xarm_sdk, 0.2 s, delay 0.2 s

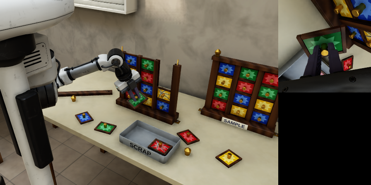R 709 -31 137, 34 -24 -91, 83 -37 41, 14. Base. Camera -96 -553 697, 74 46 -49, 54 -84 2
arm.set_servo_cartesian([708.7, -31.3, 137.0, 155.9, 4.3, 64.1])
arm.set_gripper_position(110)
base.move(0.0, 0.0, 0.0)

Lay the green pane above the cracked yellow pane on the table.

arm.set_servo_cartesian([691.6, -3.0, 62.8, 177.2, 16.1, 86.2])
arm.set_gripper_position(2)
